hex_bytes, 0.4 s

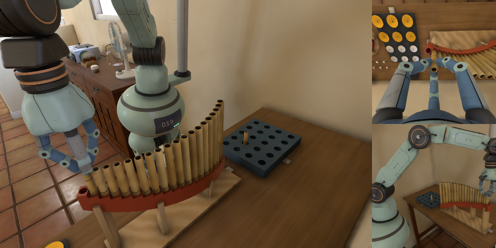R -202 245 280, -1 100 1, 98 0 18, 7, tips 0 -12 146, 10 6 146, -10 6 146. Base. Camera 520, -3 52 85, 100 7 0

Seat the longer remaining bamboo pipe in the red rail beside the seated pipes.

7EF80090E7FE81C7FFFFF800800800800800800800800800800800800
